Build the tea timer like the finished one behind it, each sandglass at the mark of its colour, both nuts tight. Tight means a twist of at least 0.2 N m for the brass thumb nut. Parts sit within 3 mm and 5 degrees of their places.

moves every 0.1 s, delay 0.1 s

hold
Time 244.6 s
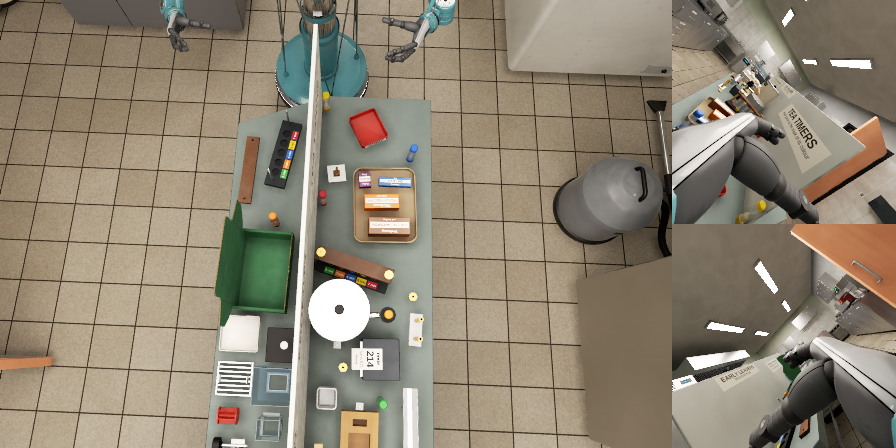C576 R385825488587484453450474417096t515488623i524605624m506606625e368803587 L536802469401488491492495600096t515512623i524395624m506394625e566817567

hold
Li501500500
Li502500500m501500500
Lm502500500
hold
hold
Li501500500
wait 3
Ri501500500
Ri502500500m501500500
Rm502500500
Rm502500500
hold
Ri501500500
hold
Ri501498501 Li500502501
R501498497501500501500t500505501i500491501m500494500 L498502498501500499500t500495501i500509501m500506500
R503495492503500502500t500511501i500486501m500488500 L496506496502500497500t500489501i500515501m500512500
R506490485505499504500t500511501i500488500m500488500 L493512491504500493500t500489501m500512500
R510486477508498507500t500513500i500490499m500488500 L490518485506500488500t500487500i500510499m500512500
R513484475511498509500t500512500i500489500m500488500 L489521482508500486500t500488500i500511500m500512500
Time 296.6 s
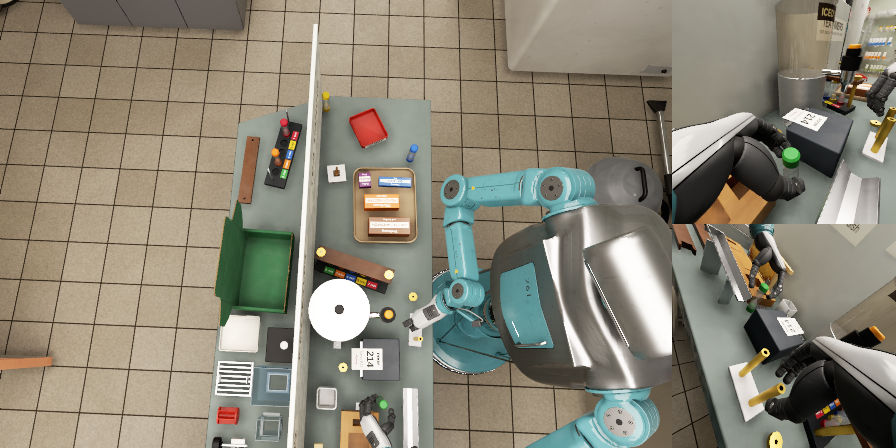C576 R560851265500600500410500457033t515523624i523571626m506571625e585809349 L530854204535578552583500444043t515482625i523424626m506425626e597793171

R500501500t500505500i500494500m500495500 L500501500t500494500i500507500m500505500
Rt500504500i500494500m500495500 Lt500495500i500507500m500506500
Rt500504500i500494500m500495500 Lt500495500i500507500m500506500
Rt500504500i500494500m500495500 Li500507500m500506500
Rt500504500i500494500m500495500 Lt500495500i500507500m500506500
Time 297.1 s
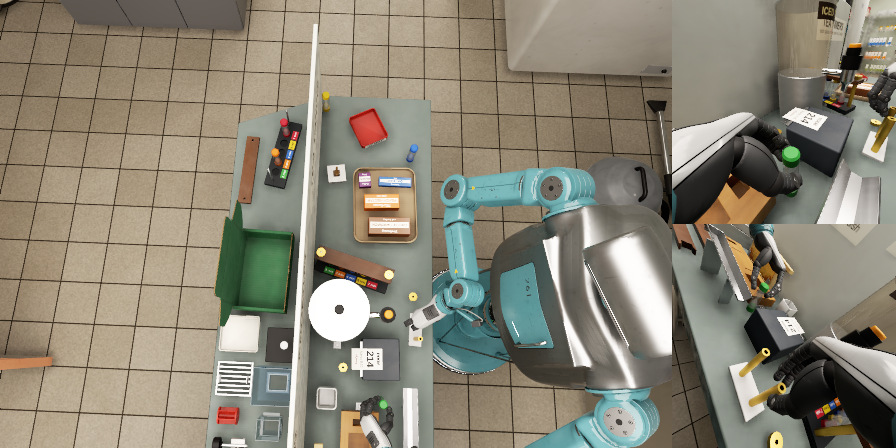C576 R560851265500600500410500457019t515530624i523562626m506564625e586809349 L530854204535578552583500444026t515474625i523434626m506433626e597793172

Rt500504500i500494500m500495500 Lt500495500i500507500m500506500
Rt500504500i500494500m500495500 Lt500500499i500502499m500506500
Rt500504500i500494500m500495500 Lt500497499i500503498m500501499
Rt500499500i500499499m500495500 Lt501492498i499506498m500502499
Rm500495500 Lt501485497i499508498m500503498
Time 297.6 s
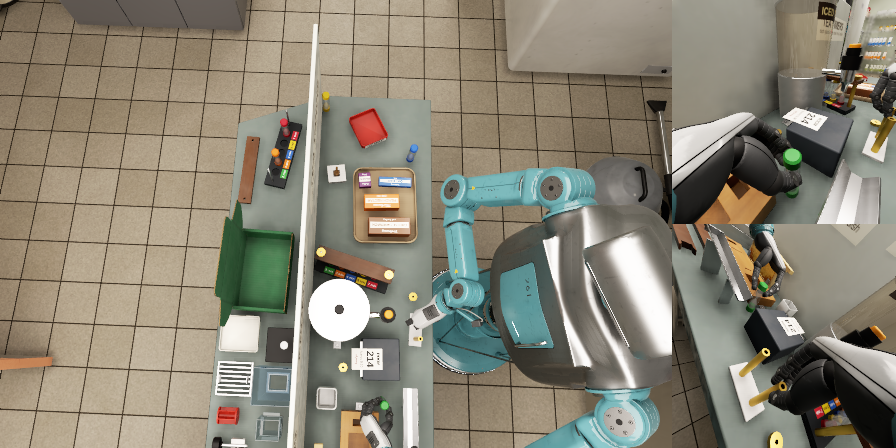C576 R560851265500600500410500457007t515534625i524555626m506557625e586809349 L530854204535578552583500444020t515474625i524439626m506440626e597793172

Rt501506498i499495498m500499499 Lt502483496i499509498m500506498
Rt501512497i499494499m500499499 Lm500506497
Rt501514496i499493498m500499498 Li498510497
R500499500t501511497 L500499500
R500496500m500496498 L500496500
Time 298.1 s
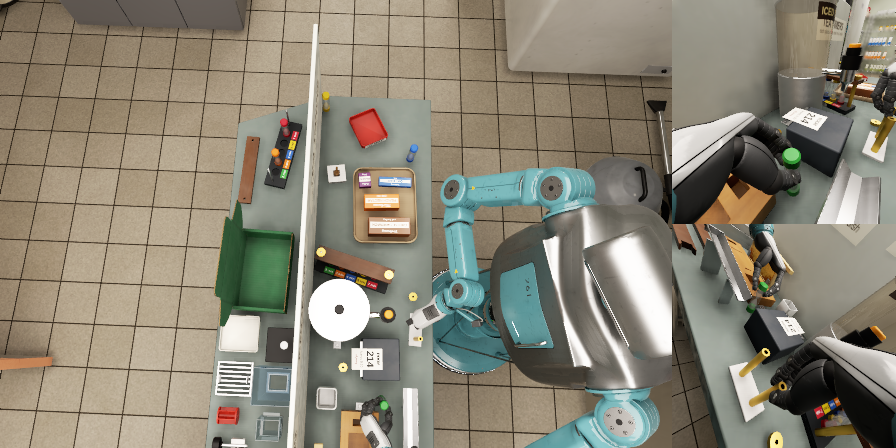C576 R560851265500600500410500457005t515535624i524554626m506555625e586809349 L530854204535578552583500444017t515471625i525439626m507439625e597793172

R500490502 L500489500
R501484507500502500500t502510497e494495504 L500481500
R502480517500505500500i498493498 L500470500500498500500
R504479528500508500500t503512496m500495497 L500460500500496500500
R502479539501511500500t503513496i498492498m500494497 L501452499500494501500
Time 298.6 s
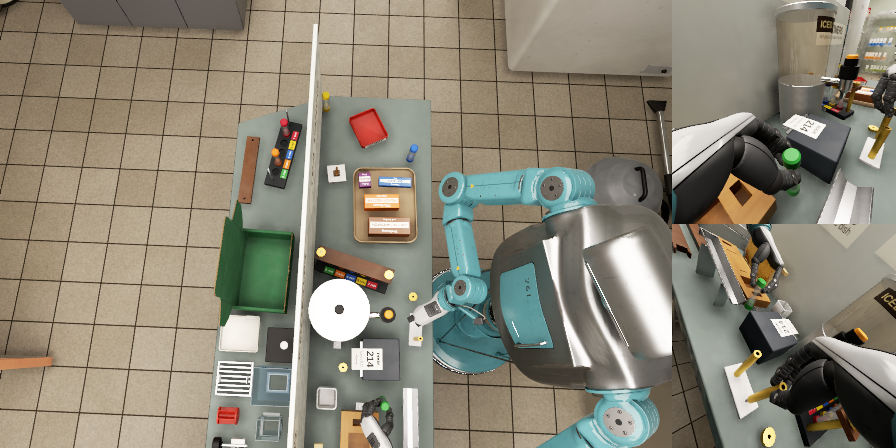C576 R560845268500600499409499460004t514535624i524553626m506555625e584808351 L530847204535578552583500445017t515471625i524439626m507439625e600791167

R499480546501513499500i498492497 L501446500500492500500e517480473
R491481548500514499500 L501443500501491500500e515477474
R482481547500515500500t503513496 L501442500501492500500
R475482545501515500500 L501443500501492500500
R471482544501515500500e499478528 L500442499501491500500
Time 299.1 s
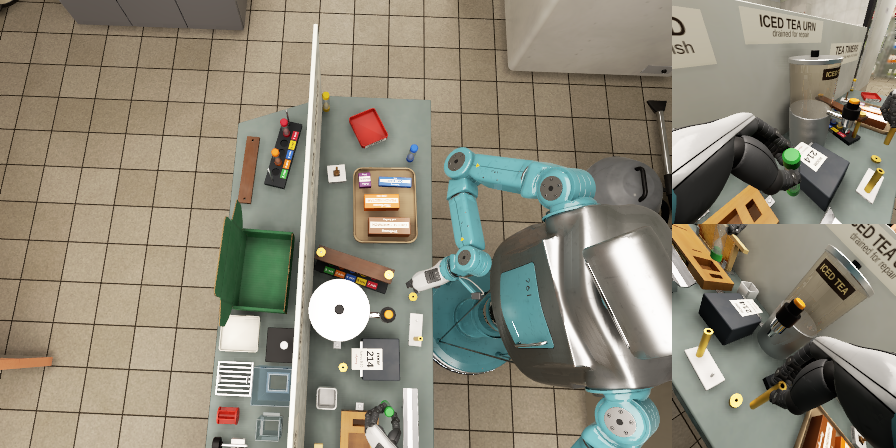C576 R557835290500600499402500482004t515535624i525553626m507555625e588802367 L530819204527578556590500456017t515471625i524439626m507439625e608782154

R471482545500515500500e500476529 L501442499500491500500
R472482547500515500500e503475529 L501442500500492500500
R476482549501515500500e506475529 L501443501501492500500
R479482551501515500500e509473529 L501443501501492500500
R482482548500514500500e511473527 L506449503500492499500
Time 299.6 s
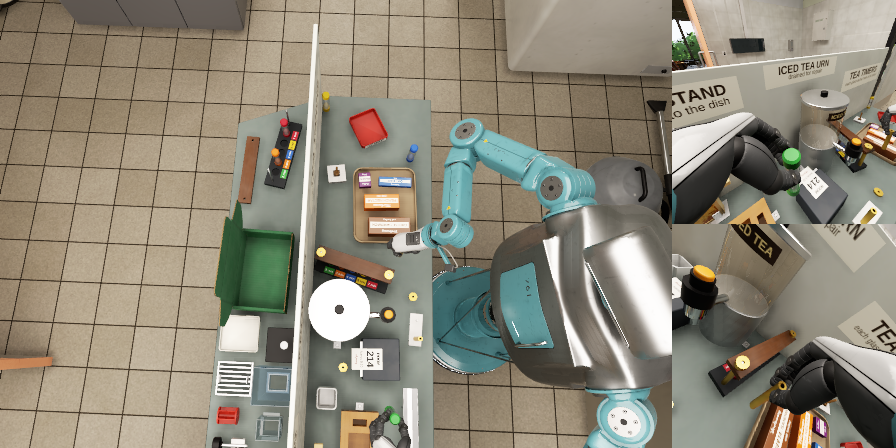C576 R543826315500600500400500509004t515535624i525553626m507555625e589790382 L530789204518578560596500471017t515471625i524439626m507439625e611770147

R485483543500513500500e510474523 L514458507500491499500
R489486534501510501500 L523470513501491500500
R493490523501507501500 L533483519501492500500
R496495512 L538495523500492500500t503485496i498510497
R498498505500502500500 L539504524500492500500
